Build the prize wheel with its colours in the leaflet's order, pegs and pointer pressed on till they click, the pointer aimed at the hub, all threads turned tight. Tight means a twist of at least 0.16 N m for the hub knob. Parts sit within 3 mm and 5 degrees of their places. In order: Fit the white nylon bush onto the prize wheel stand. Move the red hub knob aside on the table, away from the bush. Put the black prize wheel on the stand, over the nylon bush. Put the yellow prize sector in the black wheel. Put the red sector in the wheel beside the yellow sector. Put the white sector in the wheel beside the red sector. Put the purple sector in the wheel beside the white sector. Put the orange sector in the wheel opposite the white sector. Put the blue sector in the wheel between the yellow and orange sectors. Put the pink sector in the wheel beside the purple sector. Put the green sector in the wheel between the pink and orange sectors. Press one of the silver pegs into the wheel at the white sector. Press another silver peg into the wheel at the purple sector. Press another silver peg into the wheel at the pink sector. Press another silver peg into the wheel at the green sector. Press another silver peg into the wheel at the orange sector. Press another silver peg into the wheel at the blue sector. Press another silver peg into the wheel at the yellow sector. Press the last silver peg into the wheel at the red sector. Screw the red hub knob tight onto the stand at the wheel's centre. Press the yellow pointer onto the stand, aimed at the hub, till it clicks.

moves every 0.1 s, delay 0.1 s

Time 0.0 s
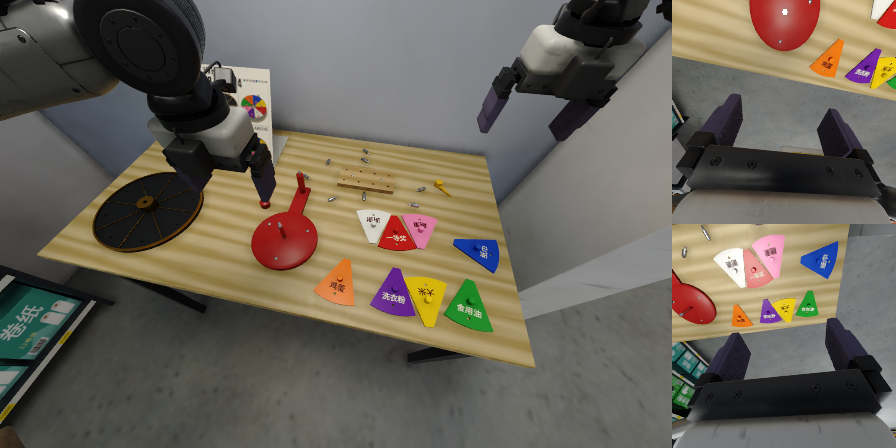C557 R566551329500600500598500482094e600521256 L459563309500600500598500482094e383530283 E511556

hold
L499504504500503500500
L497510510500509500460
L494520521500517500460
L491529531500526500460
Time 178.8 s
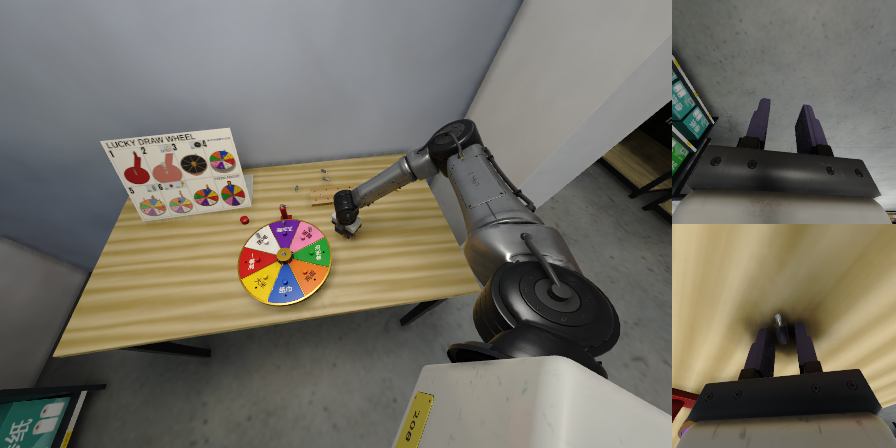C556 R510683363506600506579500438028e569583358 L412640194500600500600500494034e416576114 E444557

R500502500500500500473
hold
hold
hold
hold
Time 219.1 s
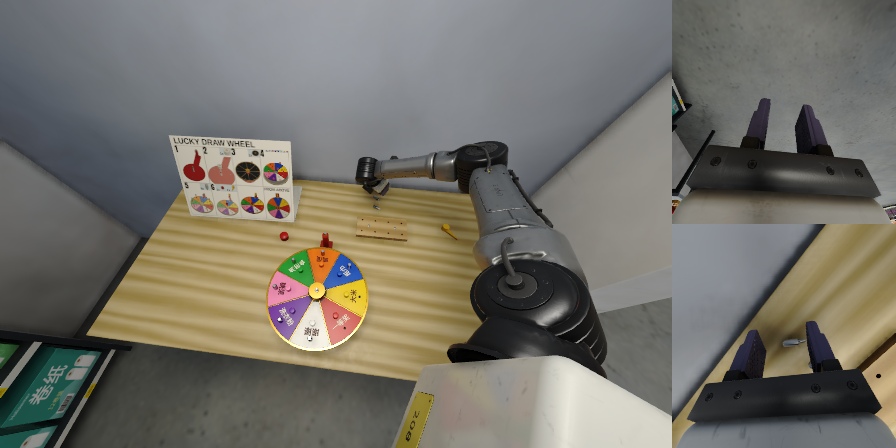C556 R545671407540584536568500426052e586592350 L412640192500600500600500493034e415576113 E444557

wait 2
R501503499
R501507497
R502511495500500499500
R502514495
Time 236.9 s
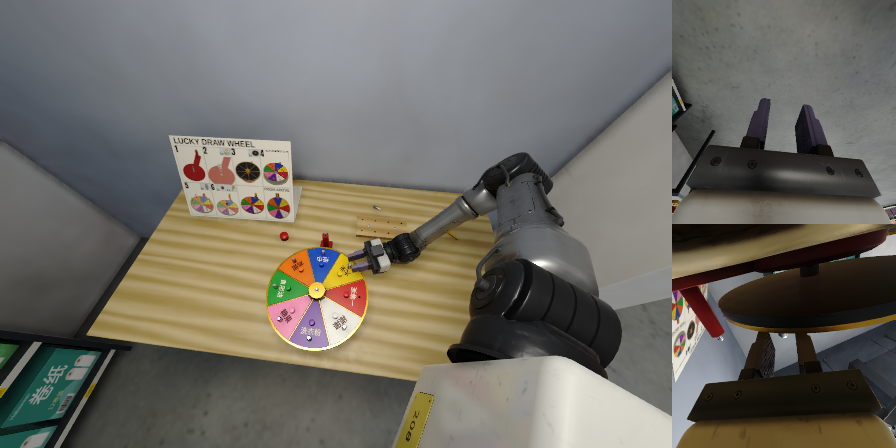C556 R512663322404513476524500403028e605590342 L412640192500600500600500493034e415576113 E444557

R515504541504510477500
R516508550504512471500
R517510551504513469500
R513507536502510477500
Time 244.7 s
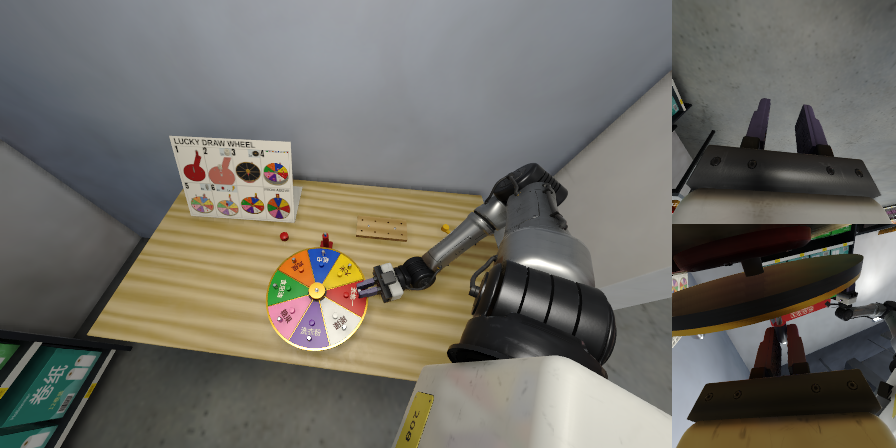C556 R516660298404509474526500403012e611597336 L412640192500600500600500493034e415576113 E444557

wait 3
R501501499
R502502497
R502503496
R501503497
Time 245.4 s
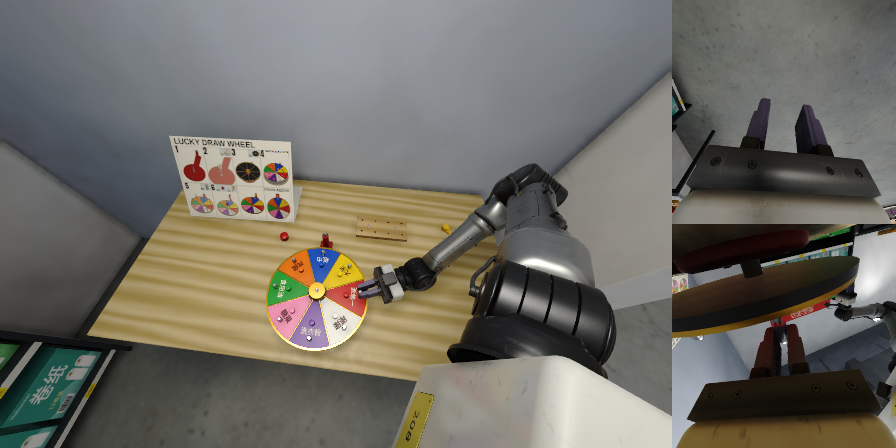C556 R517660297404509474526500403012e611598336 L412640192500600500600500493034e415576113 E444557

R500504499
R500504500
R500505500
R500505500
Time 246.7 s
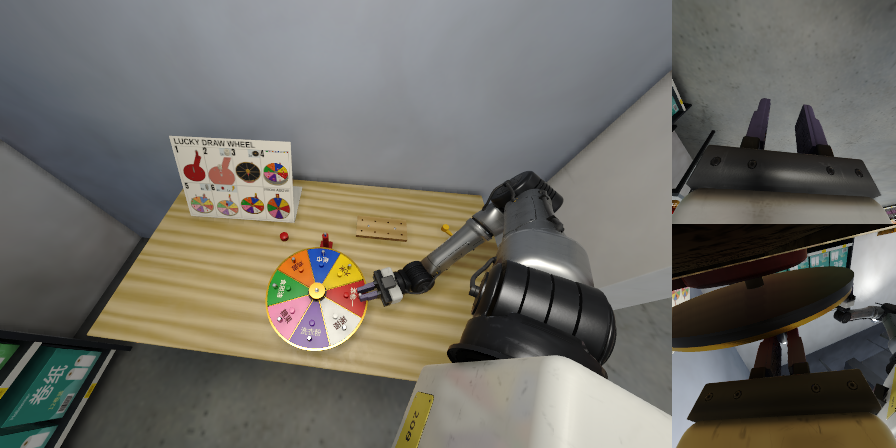C556 R517664297404508474526500403012e611601334 L412640192500600500600500493034e415576113 E444557

R500506500
R500508500
R499508500
R499506499
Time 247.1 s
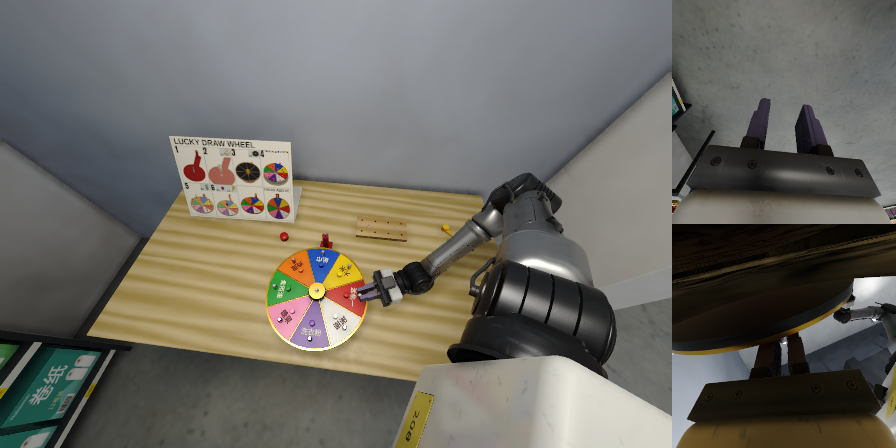C556 R517666297404508474526500403012e611603334 L412640192500600500600500493034e415576113 E444557

hold
hold
R500501500
R500498500500500499516
hold
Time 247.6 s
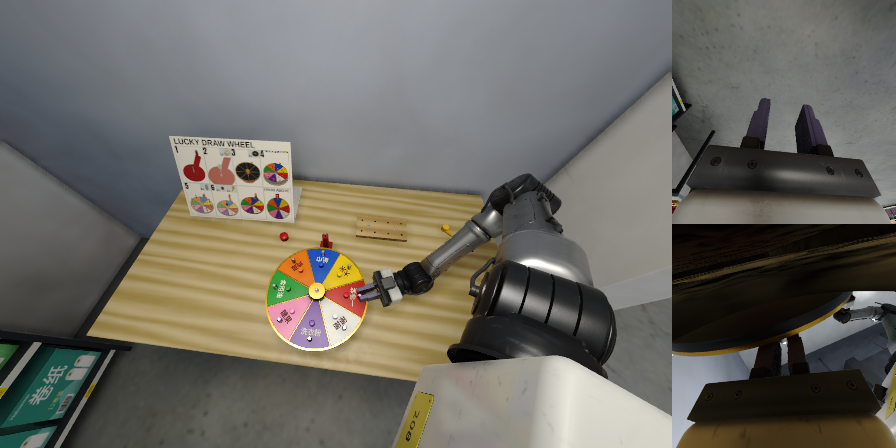C556 R517666297404508474526500403012e611602334 L412640192500600500600500493034e415576113 E444557

hold
R500499499
hold
R500500500
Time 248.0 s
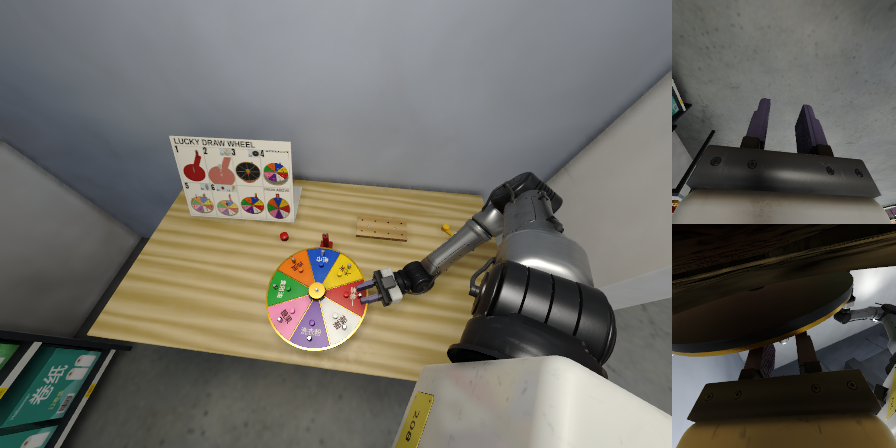C556 R517665297404508474526500403028e611602334 L412640192500600500600500493034e415576113 E444557

hold
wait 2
R502497500
R503493501502500500500
R498487503508497500500
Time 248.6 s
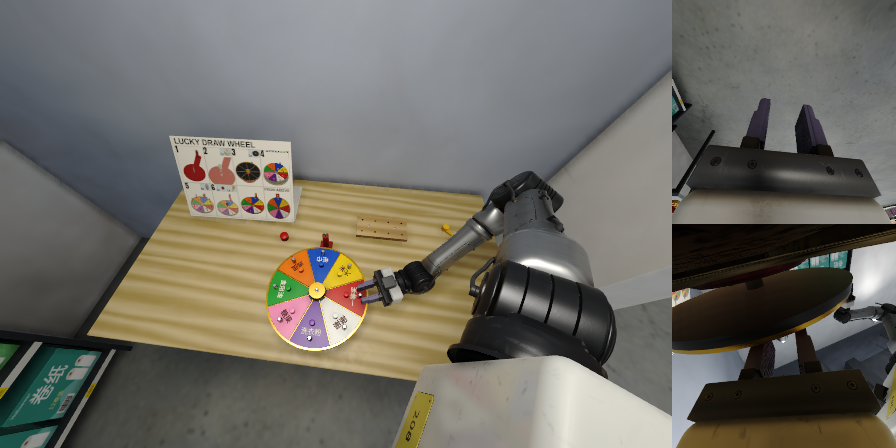C556 R517664297404508474526501403028e611600335 L412640192500600500600500493034e415576113 E444557

R490480505516494501500
R474474509528492502500
R461473513538490503524
R452475520545489504500
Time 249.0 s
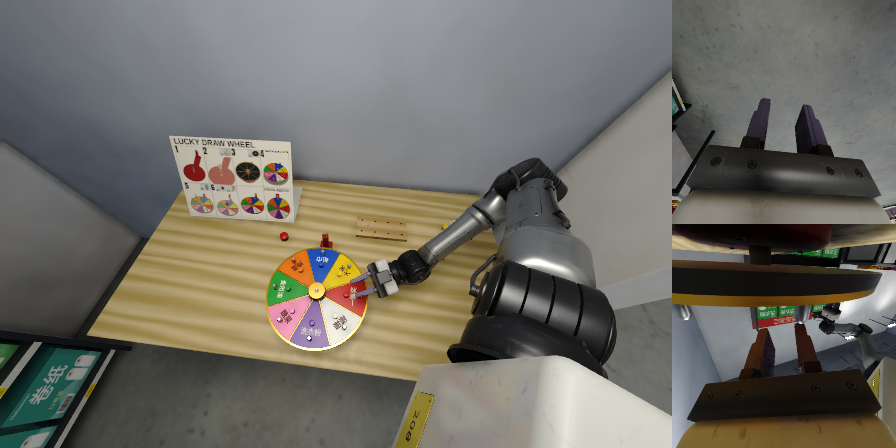C556 R507654300407518468536537414028e609594338 L412640192500600500600500493034e415576113 E444557

R448479528548491504500
R447482534548494504500
R448486538546496503500
R449490543543499501500e475536499
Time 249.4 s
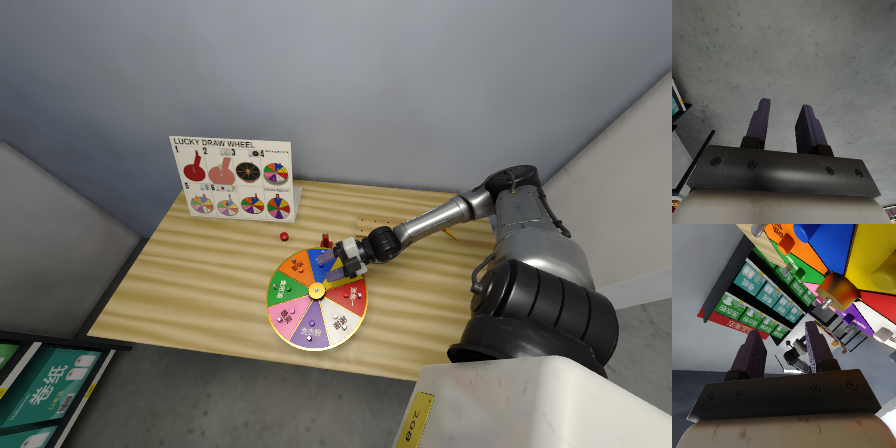C556 R486646314409533476540584463052e603603338 L412640192500600500600500493034e415576113 E444557

R449492547540502499500e466533502
R452496550538503495500e460526505
R455502551537503490500e455519508
R459510553535502483500e449511512
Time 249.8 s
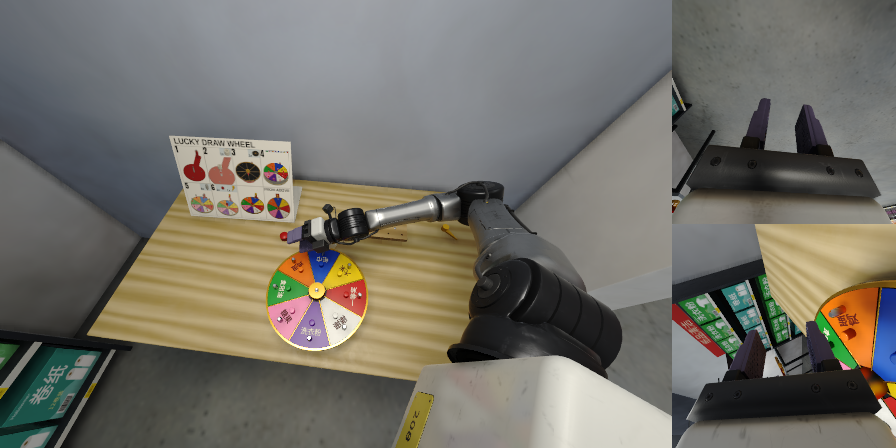C556 R465644334412547501547588513052e587614341 L412640192500600500600500493034e415576113 E444557

R464518553533500476500
R471526550530496468500
R478533542524491462500
R486537530516485458500
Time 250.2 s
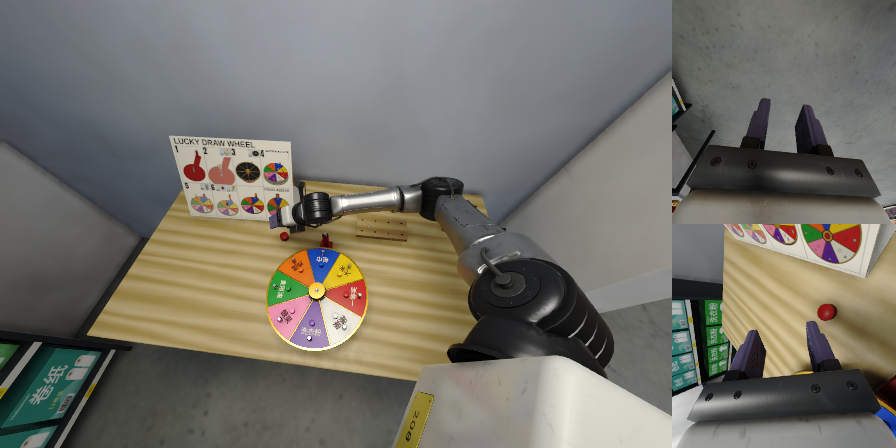C556 R453654355438575522574547548052e563613347 L412640192500600500600500493034e415576113 E444557

R494538517507480456500
R500534503498476459500e443495497
R502529494491476463500
R503521490489480473500
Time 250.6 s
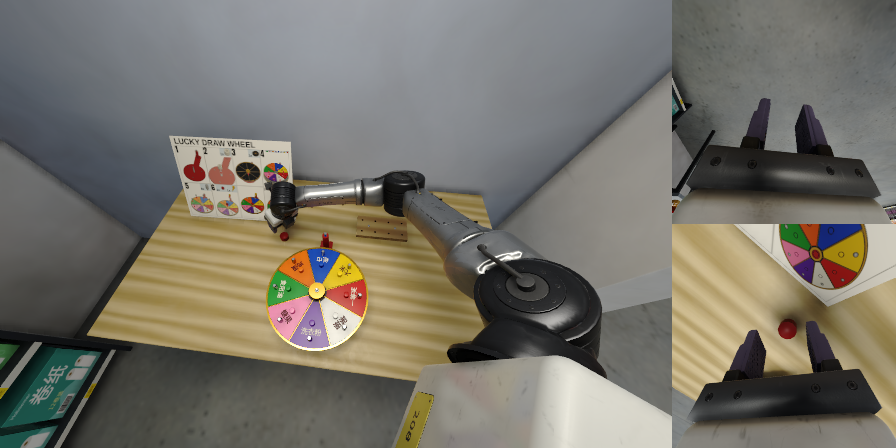C556 R451669358485598509568504573052e539610346 L412640192500600500600500493034e415576113 E444557

R502512491491486483500
R502507496495493491500
R501503499
hold
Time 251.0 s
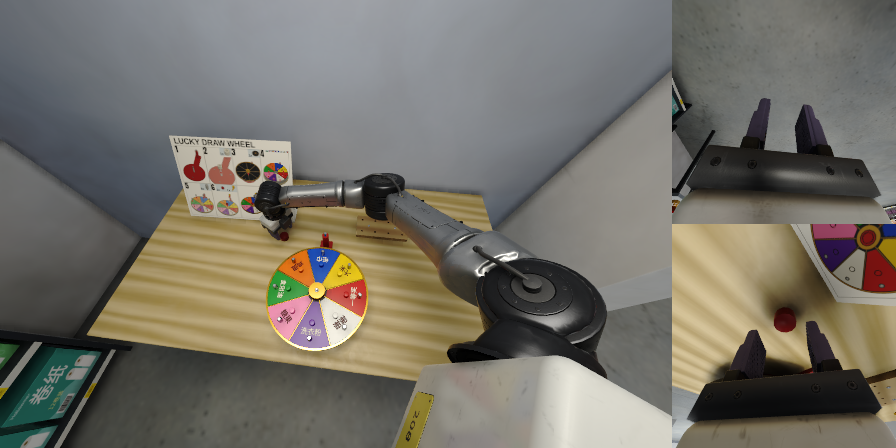C556 R452672356500600499558501582052e531610344 L412640192500600500600500493034e415576113 E444557

hold
R500500500
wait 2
R500503500
R500507500
R501512500
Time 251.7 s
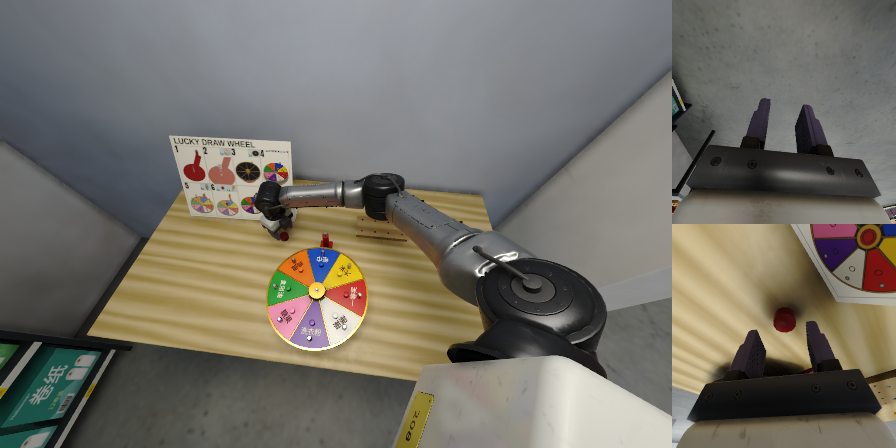C556 R452673356500600499558501581052e531611344 L412640192500600500600500493034e415576113 E444557

R501515500
R501517500
R500516501
R500512500
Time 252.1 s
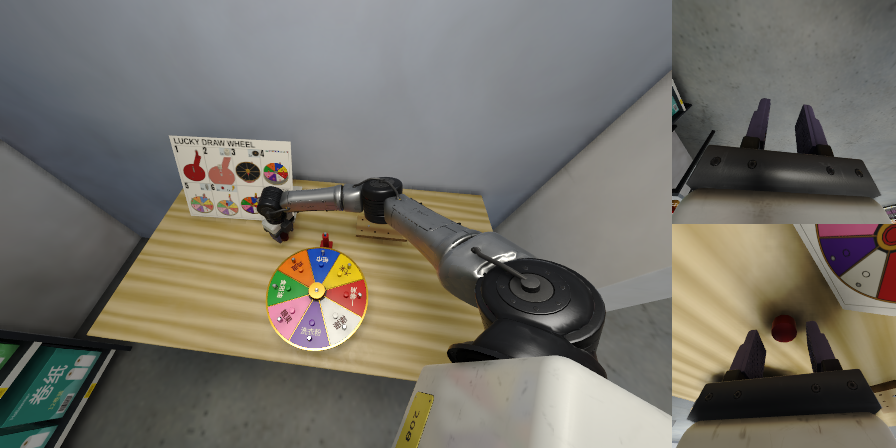C556 R452679356500600499558500581052e530613342 L412640192500600500600500493034e415576113 E444557

R500508500
R500504500
hold
hold
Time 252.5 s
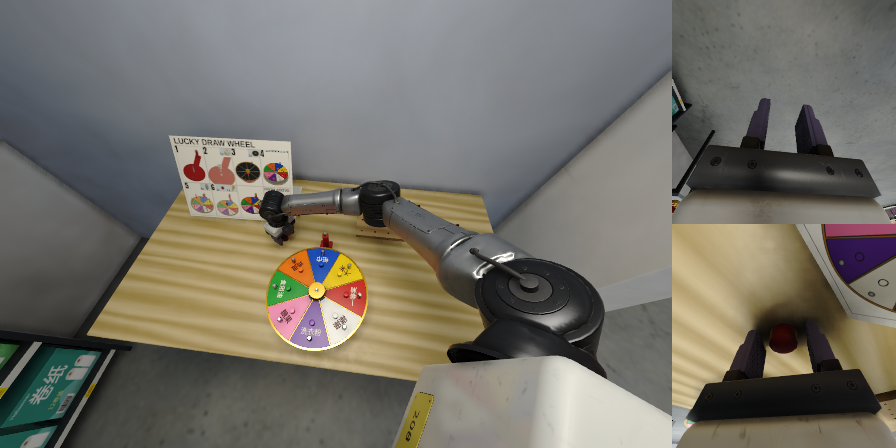C556 R452682356500600499558500581052e529614342 L412640192500600500600500493034e415576113 E444557

R500500500501500500460
R500500500501500500460
R500500500500500500460
hold
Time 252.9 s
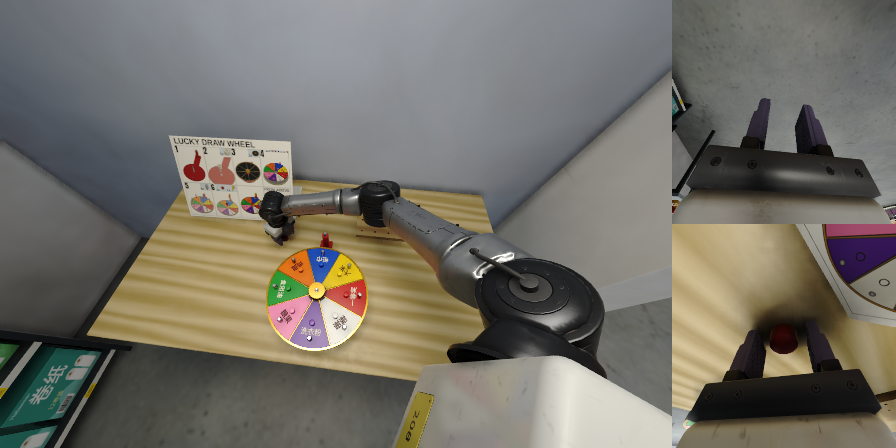C556 R452682356500600500558500581052e530614342 L412640192500600500600500493034e415576113 E444557

hold
R500500500500500500460
R500500500500500500463
hold
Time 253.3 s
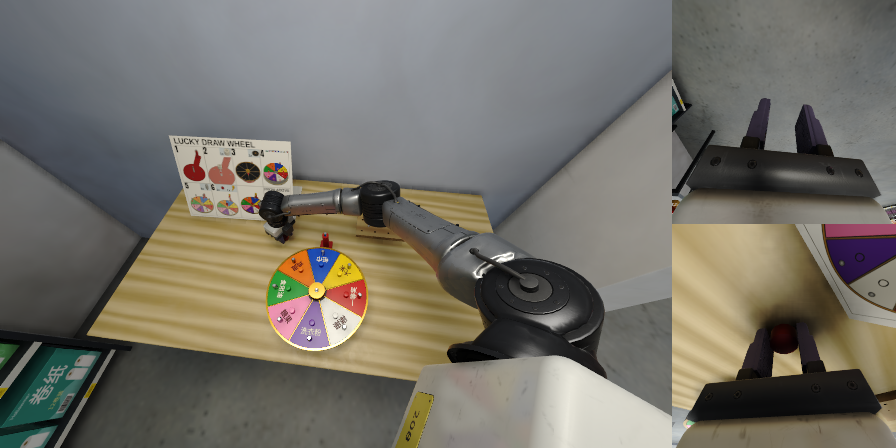C556 R452682356500600500558500581032e530614342 L412640192500600500600500493034e415576113 E444557

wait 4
R500496500
R501492499
R504483494500497500500
R508476487500493500500
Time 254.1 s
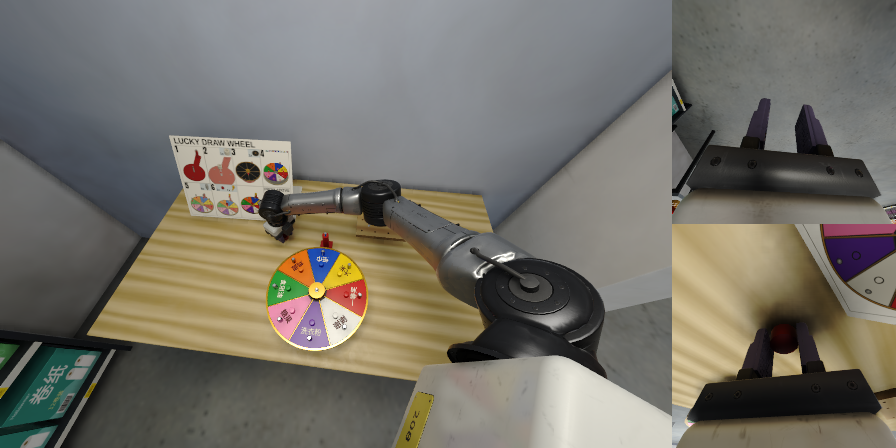C556 R453680356500600500558500582031e531612343 L412640192500600500600500493034e415576113 E444557

R515470476500487500500
R521467465500482500500
R527468456500479499500
R530471452499478499500
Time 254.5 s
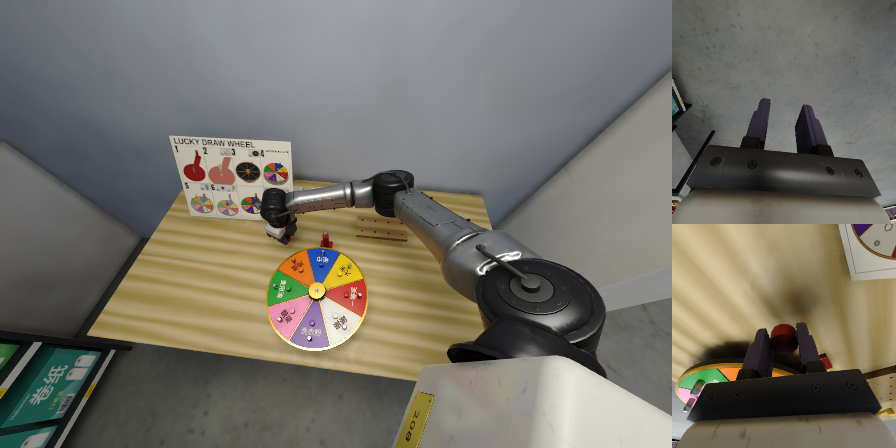C556 R460667344499600501540499592031e542607348 L412640192500600500600500493034e415576113 E444557

R531475449499477499500
R532478448499477500500
R533482447499477500500e515499502
R533487447500477499500
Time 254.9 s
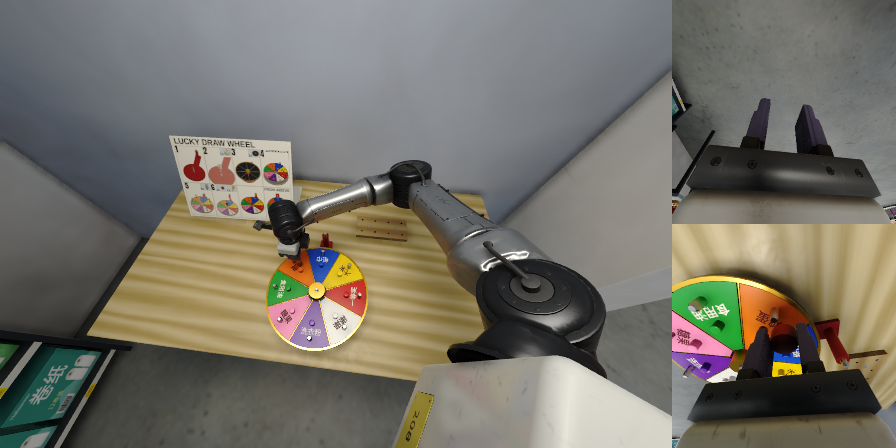C556 R473656323499600500507500600031e550605350 L412640192500600500600500493034e415576113 E444557

R529495451500479499500
R525503458499482499500
R517508471499488500500
R509508484500493500500
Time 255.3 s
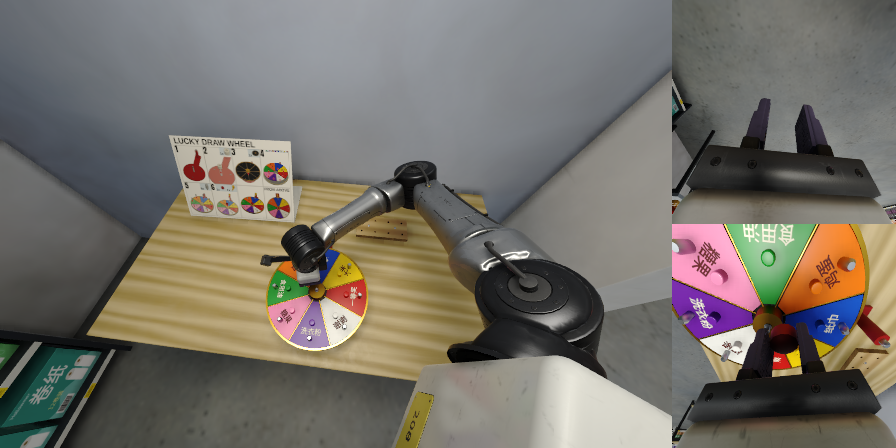C556 R484655303500600500479500598031e552607350 L412640192500600500600500493034e415576113 E444557

R504505493
hold
hold
hold
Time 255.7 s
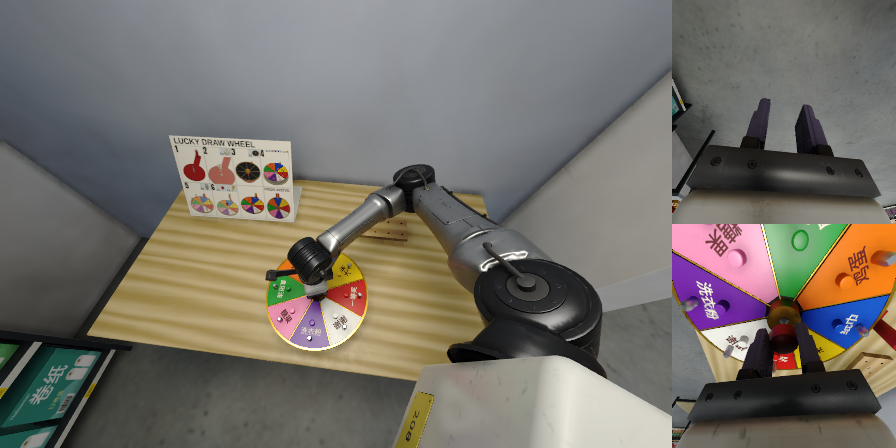C556 R486656301500600500475500597031e552608349 L412640192500600500600500493034e415576113 E444557

hold
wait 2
R500503500
R500506500
R500507500
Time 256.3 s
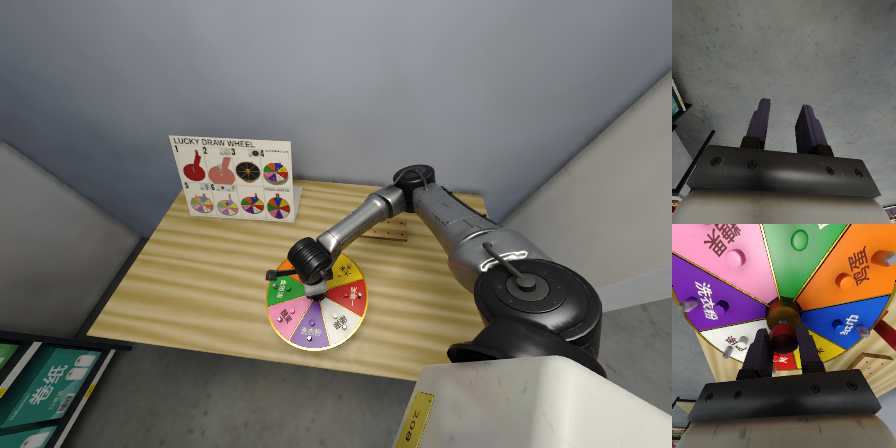C556 R486658301500600500475500597031e552609349 L412640192500600500600500493034e415576113 E444557

R500506500
R500505500
R500504500
R500505500
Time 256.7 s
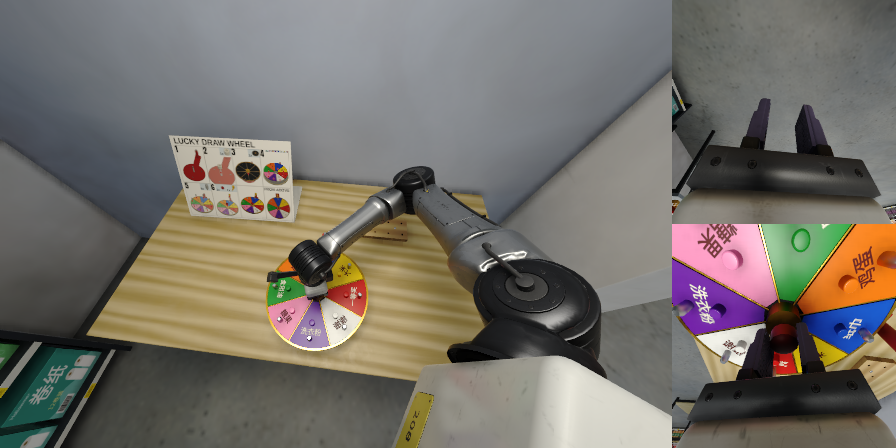C556 R486660301500600500475500597031e552609349 L412640192500600500600500493034e415576113 E444557

R500505500
R500505500
R500505500
hold
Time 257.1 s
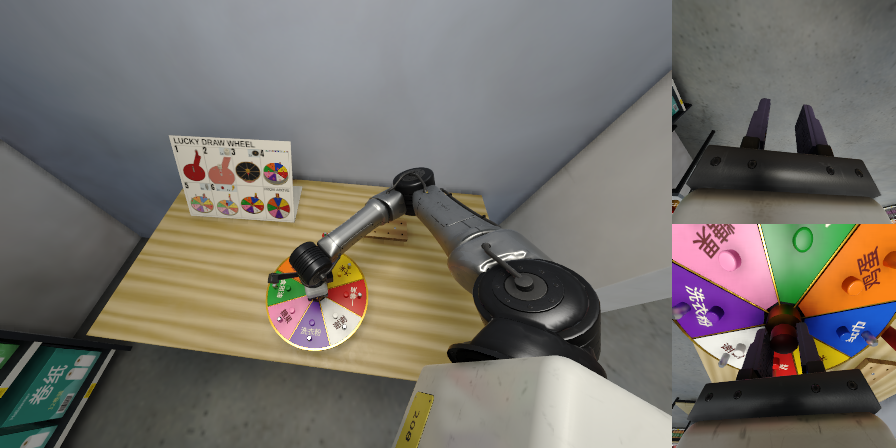C556 R486662301500600500475500597031e552610348 L412640192500600500600500493034e415576113 E444557

hold
R500500500
hold
hold
hold
R500500500500500500510
R500500500500500500508
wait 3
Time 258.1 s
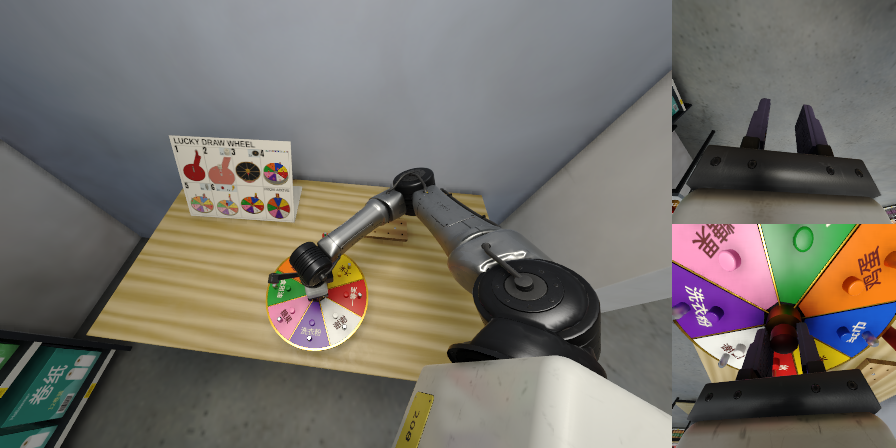C556 R486662301500600500475500597039e552610348 L412640192500600500600500493034e415576113 E444557

hold
R500500500500500500482
hold
hold
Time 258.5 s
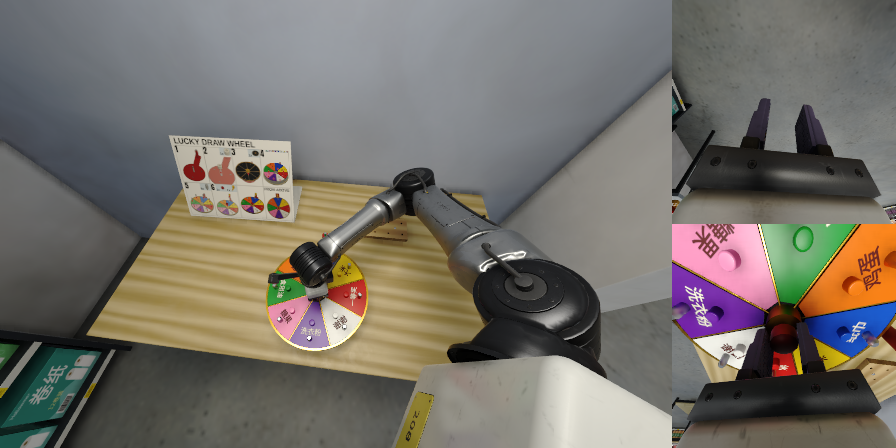C556 R486662301500600500475500597032e552610348 L412640192500600500600500493034e415576113 E444557

hold
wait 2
R500501500500511500500
R500502500500524500500
R500502500500537500500
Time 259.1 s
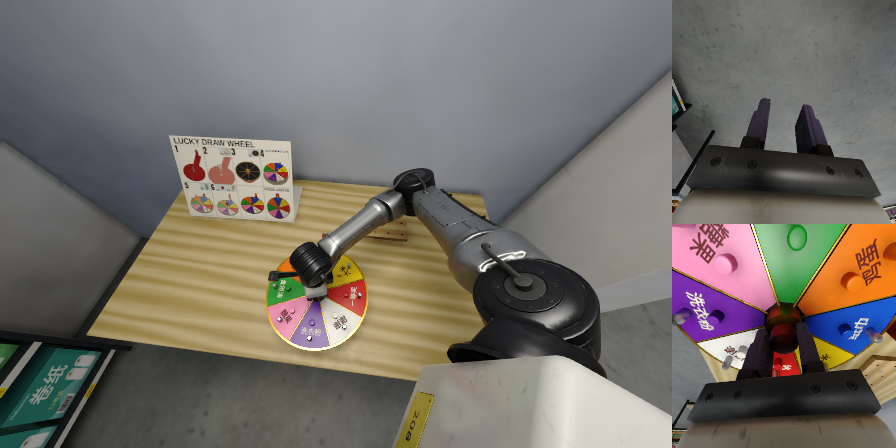C556 R486662301500600500491500600031e553611348 L412640192500600500600500493034e415576113 E444557

R500502500499546500500
R499502500499550500500
R499502500500550500500
R499502500500551500500
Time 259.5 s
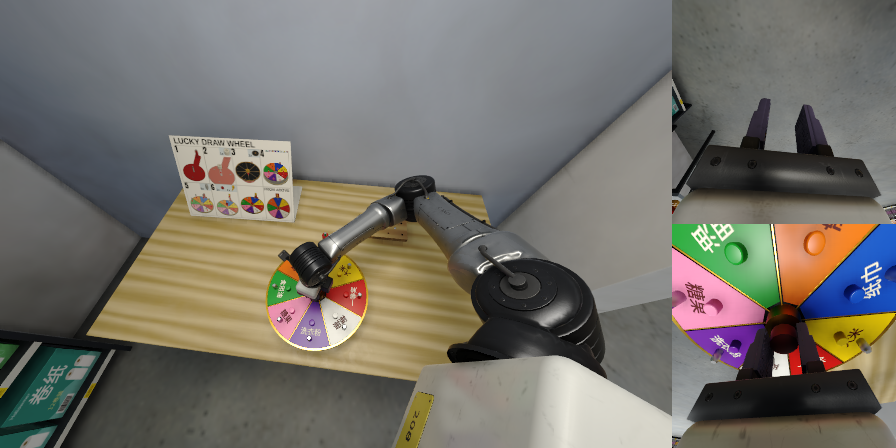C556 R486662301500600500557500582031e554616345 L412640192500600500600500493034e415576113 E444557

R500502500500551501500
R500502501500551501500
R500502501499551500500
R499502500499551500500
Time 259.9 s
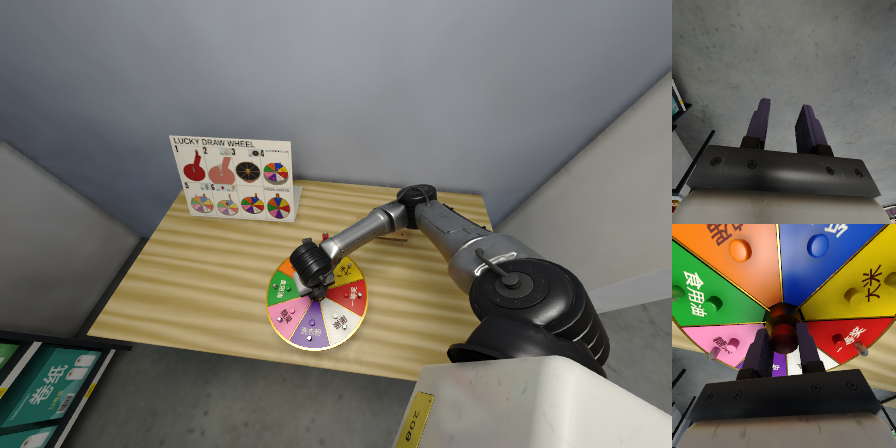C556 R486662301500600500598500522031e556621342 L412640192500600500600500493034e415576113 E444557

R499502500500551500500e506517489
R499502501500551501500
R500502501500551501500
R500502501500551500500e503508494
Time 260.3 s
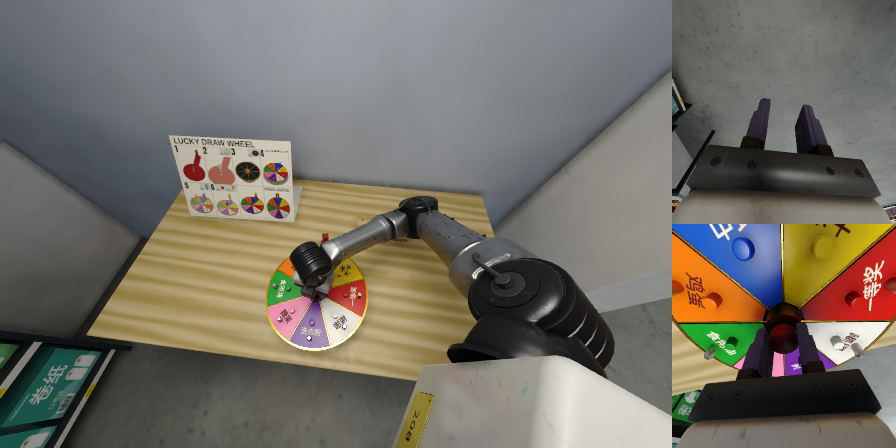C556 R486662301500600500587500451031e558627338 L412640192500600500600500493034e415576113 E444557

R500502501500550500500
R500502501500542500500e501505496
R500502501500531500500e500498502
R500502501500517500500
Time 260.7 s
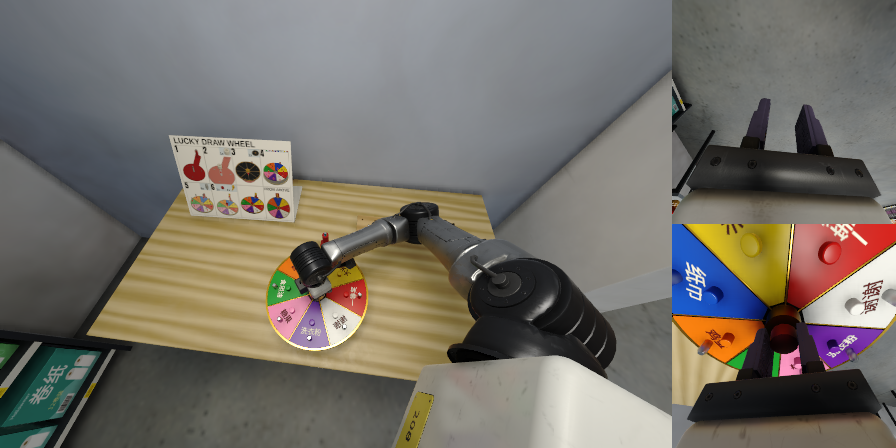C556 R486662301500600500544500410031e558628337 L412640192500600500600500493034e415576113 E444557

R500502501500507500500
hold
hold
R500500500
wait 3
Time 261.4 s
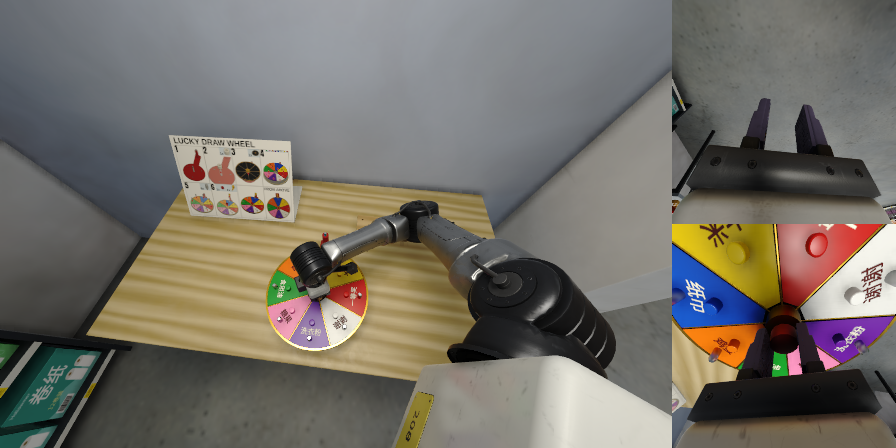C556 R486662301500600500538500408031e558628337 L412639192500600500600500493034e415576113 E444557

R500500500500500500510
R500500500500500500508
hold
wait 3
R500500500500499500500
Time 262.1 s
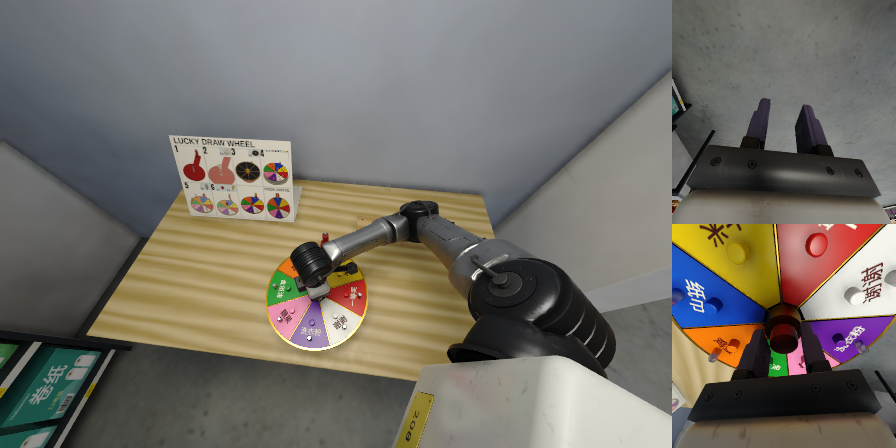C556 R486662301500600500538500408039e558628337 L412639192500600500600500493034e415576113 E444557

R500501501500490500500
R500502501500478500500
R500501500500464500500
R500500500500453500500
